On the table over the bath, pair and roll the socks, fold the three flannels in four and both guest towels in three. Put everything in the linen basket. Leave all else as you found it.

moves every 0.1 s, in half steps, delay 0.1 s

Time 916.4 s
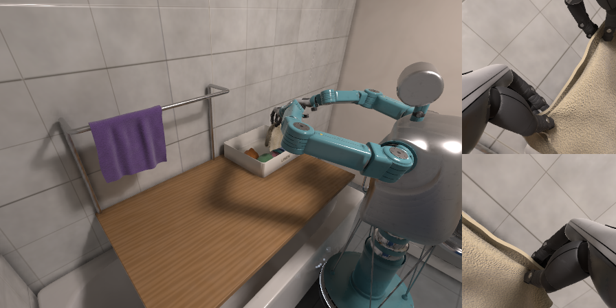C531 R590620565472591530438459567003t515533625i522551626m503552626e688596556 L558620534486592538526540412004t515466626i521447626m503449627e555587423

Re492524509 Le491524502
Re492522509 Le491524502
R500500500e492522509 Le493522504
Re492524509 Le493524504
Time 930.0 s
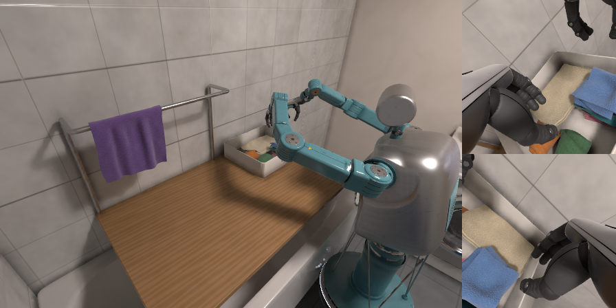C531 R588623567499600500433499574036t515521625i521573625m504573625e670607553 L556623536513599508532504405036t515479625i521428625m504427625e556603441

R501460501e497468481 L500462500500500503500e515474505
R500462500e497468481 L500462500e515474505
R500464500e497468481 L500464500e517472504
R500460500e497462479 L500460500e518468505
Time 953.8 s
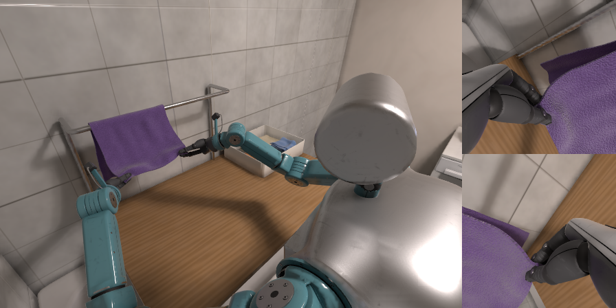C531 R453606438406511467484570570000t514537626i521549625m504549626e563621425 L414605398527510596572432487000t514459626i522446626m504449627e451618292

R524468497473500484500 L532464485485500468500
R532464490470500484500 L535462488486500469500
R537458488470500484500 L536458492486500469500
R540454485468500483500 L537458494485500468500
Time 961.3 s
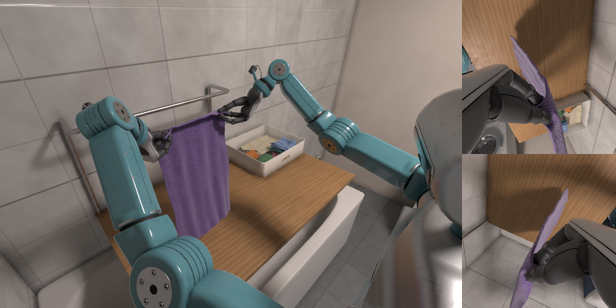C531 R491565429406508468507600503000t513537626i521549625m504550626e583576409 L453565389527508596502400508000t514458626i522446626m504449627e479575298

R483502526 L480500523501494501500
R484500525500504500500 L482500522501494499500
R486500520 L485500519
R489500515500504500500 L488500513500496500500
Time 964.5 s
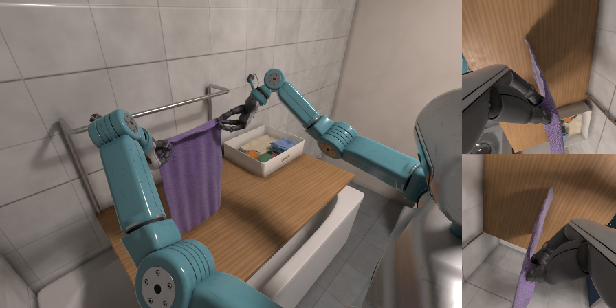C531 R492575430405513472513599504000t513537626i521549625m504550626e584584410 L453575390523514596503401513000t514458626i522446626m504449627e478583297

R527526476502496496500 L525526475496504501500
R525524475500496494500 L525524475494504500500e487526474
R527524476500498494500e526526514 L527524476493502501500
R527524476500498494500e525526513 L527524476494502503500
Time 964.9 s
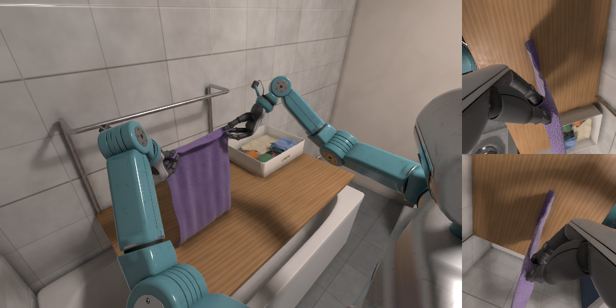C531 R497581425406517470517598505000t513537626i521549625m504550626e589592413 L458581384524518595504402517000t514458626i522446626m504449627e475590292

R527524476500496494500 L527524476496504501500
R524526476503496495500 L524526476494504500500
R524526476503498495500 L524526476493502501500
R525526477502498493500 L524526476494502503500
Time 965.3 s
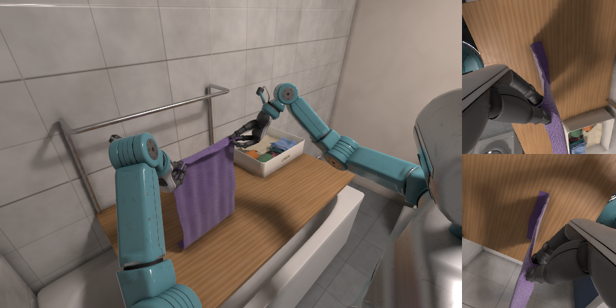C531 R503587420407522469520598507000t513537626i521549625m504550626e593598414 L464587379526522594506402521000t514458626i522446626m504449627e474596287

R527528479500496494500 L525528477494504503500
R525528477500496494500 L524528476494504500500
R525528477502498493500 L524526479494502500500
R525526477503498495500 L524526479493502501500
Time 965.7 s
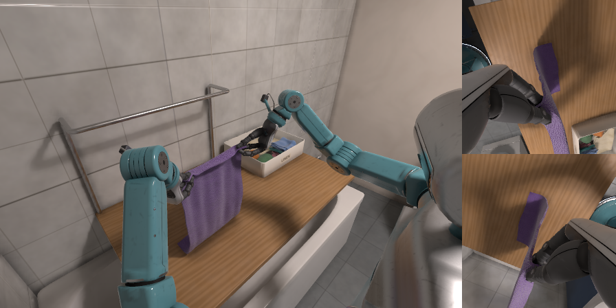C531 R508593415409526468525597509000t513537626i521549625m504550626e597603415 L469593374527526593507403525000t514458626i522446626m504449627e473601283

R523528477503496495500 L525528477493504501500
R523528477500496494500 L525528477494504503500
R523528477500498494500 L523528477494502503500
R524526479502498493500 L523528477493502501500
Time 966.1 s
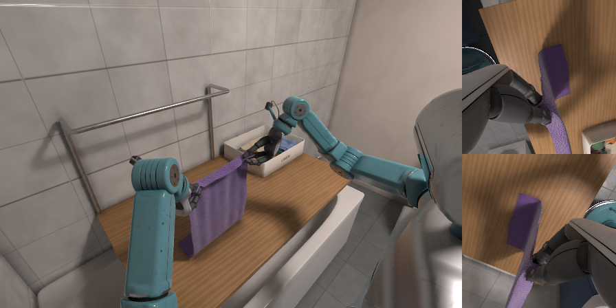C531 R513599410411530467528595510000t513537626i521549625m504550626e601608415 L475599369528530591509405529000t514458626i522446626m504449627e473605278

R522526480 L522526480
R519522483502498496500 L519522483496502501500
R515516487502498496500 L515516487496502501500
R510512491 L509512492
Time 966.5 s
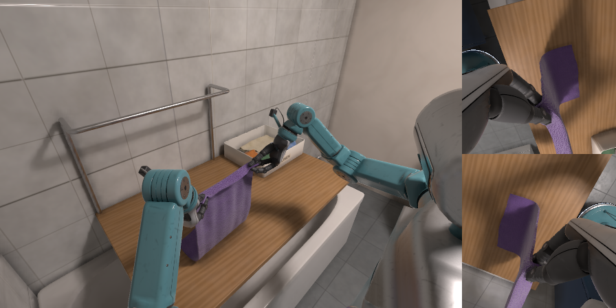C531 R517604406412533466531594512000t513537626i521549625m504550626e604611415 L479604365529534590511406532000t514458626i522446626m504449627e473608275

R504506496500498497500 L504506496
L501502499500502500500
hold
hold
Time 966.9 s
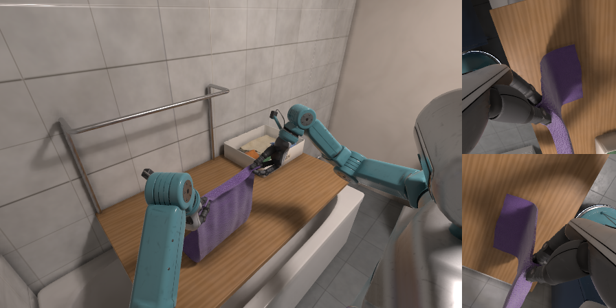C531 R518605405413535465532594513000t513537626i521549625m504550626e605611415 L479605365530534589511406532000t514458626i522446626m504449627e473608275

R500500500
hold
R499500499
hold
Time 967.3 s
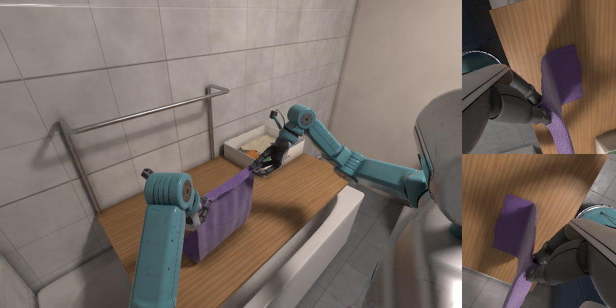C531 R518605405413535465532594513000t513537626i521549625m504550626e604611415 L479605365530534589511406532000t514458626i522446626m504449627e473608275

hold
hold
hold
R499500501
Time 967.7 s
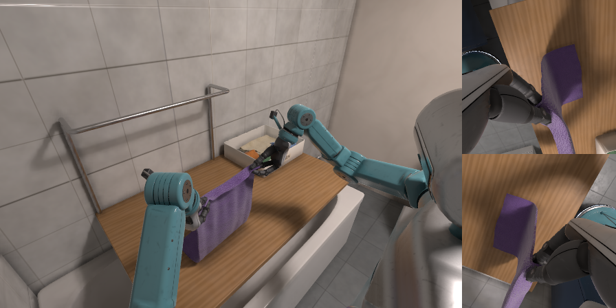C531 R518605405413535465532594513000t513537626i521549625m504550626e604611415 L479605365530534589511406532000t514458626i522446626m504449627e473608275

hold
R500500500
R501502501 L499500501
R501506504 L498506507499500501500
R501512510500498500500 L498514513
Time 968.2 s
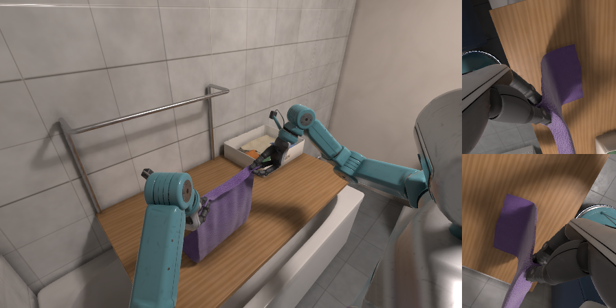C531 R518605406413535465532594513000t513537626i521549625m504550626e605612415 L479605365530534589511406532000t514458626i522446626m504449627e473608275

R501520516501498499500 L495520518497502500500
R496524517500498497500 L490524522497504500500
R489526518502498496500 L486526523496502501500
R482526519502500496500 L479526521496500501500
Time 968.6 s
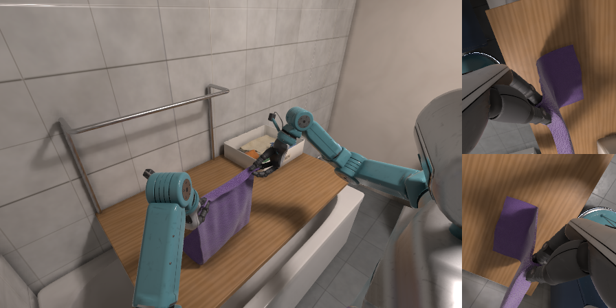C531 R517609409414536464533593513000t513537626i521549625m504550626e605613415 L478609369531536588512407534000t514458626i522446626m504449627e474609278

R478524520502500496500 L478524520496500501500
R476522521502500496500 L478522520496500501500
R476522521503500497500 L476522521497498503500
R477522523503502497500 L477522523497498503500
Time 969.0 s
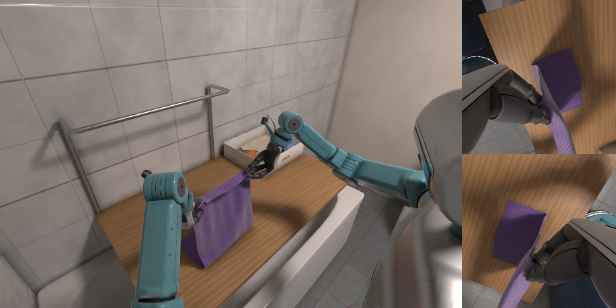C531 R513615413415539464536592515000t513537626i521549625m504550626e602612414 L473614373531539587513408537000t514458626i522446626m504449627e475609282

R477524523502504496500 L479524521496498501500
R478524520502504496500 L478524520496496501500
R478524520502504496500 L478524520497494503500
R478524520503506497500 L478526520497494503500
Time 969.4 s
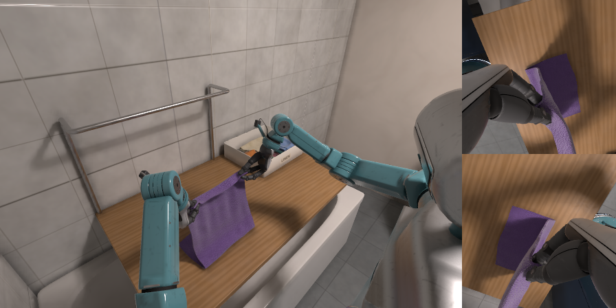C531 R508620418416542466539591515000t513537626i521549625m504550626e598611413 L468620378529542586513409540000t514458626i522446626m504449627e476608286

R478526520503506497500 L480526520496496501500
R479524519502504496500 L480524520496496501500
R481522517500504497500 L482522519499496501500
R484520515501504499500 L484520515499496501500
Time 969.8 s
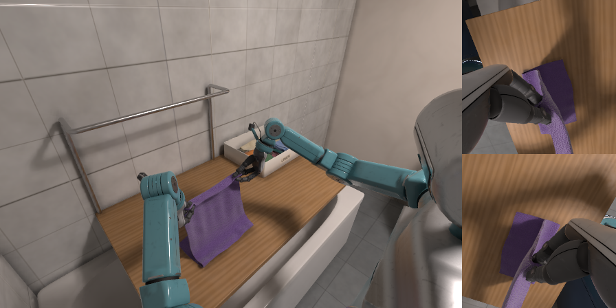C531 R503625422416544469542590515000t513537626i521549625m504550626e594610411 L464625383526544586513410543000t514458626i522446626m504449627e478608290

R488516511501504499500 L487514509499496501500
R493510507 L493508507499496501500
hold
L499502501
